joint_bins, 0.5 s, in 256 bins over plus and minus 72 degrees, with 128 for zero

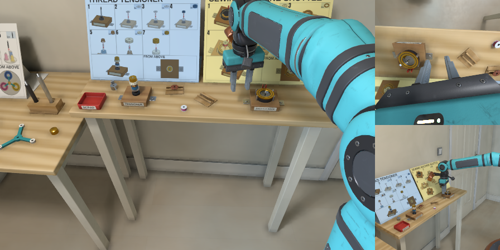R joints -4 3 100 0 77 -2, 682 47 77, 0 -1 -100, -11 99 -1, 35. Camera 6 223 580, 72 0 -70, -5 -100 -5

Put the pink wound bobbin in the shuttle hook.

111 131 125 128 128 111 81
